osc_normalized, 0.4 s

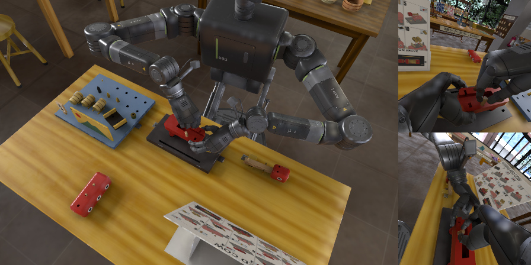R 405 -34 104, -11 4 -99, 52 86 -2, 3, tips 15 34 124, 16 58 126, 6 45 63, -10 43 56, -22 42 50. L 430 -5 68, -16 -77 -61, -99 14 8, 55, tips 15 -8 124, 23 -78 126, 6 -78 125, -10 -43 56, -22 -42 51. Base. Camera 916 205 900, -51 -21 -83, -40 91 1

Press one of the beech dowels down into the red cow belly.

[0.000, 0.001, 0.153, 0.000, 0.000, 0.000, 0.82, -0.001, -0.022, 0.000, -0.003, 0.026, 0.000, 0.001, -0.004, 0.052, 0.002, -0.012, 0.047, 0.001, -0.008, 0.033, 0.000, 0.000, 0.000, 0.000, 0.000, 0.000, 0.17, 0.000, 0.000, 0.000, 0.000, 0.000, 0.000, 0.000, 0.000, 0.000, 0.000, 0.000, 0.000, 0.000, 0.000, 0.000, 0.000, 0.000, 0.000]
